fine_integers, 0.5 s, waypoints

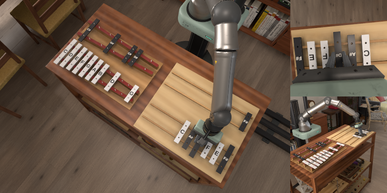R 651 365 887, 33 2 -94, 4 -100 0, 22. Base. Camera 904 278 1942, -26 -21 -94, -59 81 -2
65102,36547,88666,-30858,-609,-5327,2195,0,0,0

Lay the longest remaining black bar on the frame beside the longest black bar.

64598,34058,94038,-30853,-613,-5335,1297,2,-6,0
